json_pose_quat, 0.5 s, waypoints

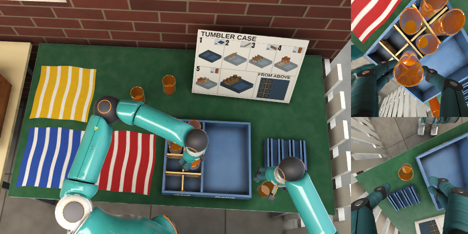R 467 -277 190, 0 0 -100, -6 100 0, 79, tips 0 -49 145, 12 47 147, -12 47 147. L 424 3 158, 0 0 -100, 94 -35 0, 46, tips 0 31 145, 12 -31 146, -12 -32 146. Base. Camera 129 -93 1461, 29 17 -94, 47 -88 -1
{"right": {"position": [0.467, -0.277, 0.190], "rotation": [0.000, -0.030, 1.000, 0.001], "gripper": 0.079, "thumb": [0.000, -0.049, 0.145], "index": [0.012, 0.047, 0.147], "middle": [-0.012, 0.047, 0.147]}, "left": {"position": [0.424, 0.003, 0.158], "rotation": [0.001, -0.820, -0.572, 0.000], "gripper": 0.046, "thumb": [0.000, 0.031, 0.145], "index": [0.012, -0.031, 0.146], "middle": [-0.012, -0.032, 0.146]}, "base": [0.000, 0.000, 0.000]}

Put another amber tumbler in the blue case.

{"right": {"gripper": 0.080, "index": [0.012, 0.048, 0.147], "middle": [-0.012, 0.048, 0.147]}, "left": {"position": [0.422, 0.001, 0.150], "gripper": 0.031, "thumb": [0.000, 0.015, 0.141], "index": [0.012, -0.019, 0.144], "middle": [-0.012, -0.017, 0.143]}}
